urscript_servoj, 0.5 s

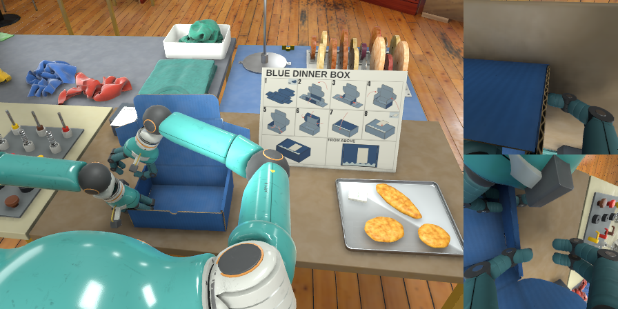R joints 88 26 -59 80 81 -68 -23, 516 133 97, 6 53 -85, -3 85 53, 26, tips 0 -19 126, 12 24 131, -12 24 131. L joints 82 57 -79 124 53 -69 -1, 451 97 13, 36 -17 -92, 8 99 -15, 5, tips 0 16 128, 12 -6 128, -12 -6 128. Torso joints 450. Base. Camera -206 -256 805, 75 10 -65, 9 -99 -5
servoj([1.5395, 0.4456, -1.0233, 1.4046, 1.4166, -1.1788, -0.4040]) # right
rq_move(202) # right
set_thumb([0.000, -0.019, 0.126]) # right
set_index([0.012, 0.024, 0.131]) # right
set_middle([-0.012, 0.024, 0.131]) # right
servoj([1.4399, 1.0027, -1.3796, 2.1583, 0.9169, -1.2041, -0.0222]) # left
rq_move(245) # left
set_thumb([0.000, 0.016, 0.128]) # left
set_index([0.012, -0.006, 0.128]) # left
set_middle([-0.012, -0.006, 0.128]) # left
set_torso([0.450])
set_base([0.000, 0.000, 0.0000])

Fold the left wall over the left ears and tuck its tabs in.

servoj([1.5074, 0.4448, -1.0283, 1.3958, 1.4115, -1.1537, -0.4278]) # right
rq_move(158) # right
set_thumb([0.000, -0.041, 0.136]) # right
set_index([0.012, 0.024, 0.130]) # right
set_middle([-0.012, 0.025, 0.131]) # right
servoj([1.4493, 0.9978, -1.3759, 2.1595, 0.9217, -1.2122, -0.0181]) # left
rq_move(255) # left
set_thumb([0.000, 0.000, 0.120]) # left
set_index([0.012, 0.005, 0.122]) # left
set_middle([-0.012, 0.006, 0.121]) # left
set_torso([0.449])
set_base([0.000, 0.000, -0.0002])
